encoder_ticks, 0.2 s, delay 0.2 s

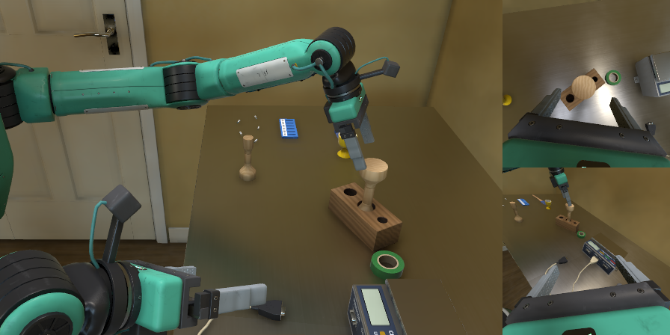R joints 51 38 -16 117 -111 80 -22, 627 -195 252, 63 62 -46, 77 -50 39, 110. L joints 87 25 -57 58 -118 91 13, 840 241 194, 41 -8 -91, -23 -97 -2, 96. Torso joints 549. Camera 702 -554 650, -9 83 -54, 99 12 2
2623,2476,1863,3376,781,2956,1796,110,3034,2328,1398,2710,707,3078,2193,96,549

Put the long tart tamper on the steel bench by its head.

2623,2476,1863,3377,781,2956,1796,110,3008,2301,1383,2642,692,3011,2161,82,549
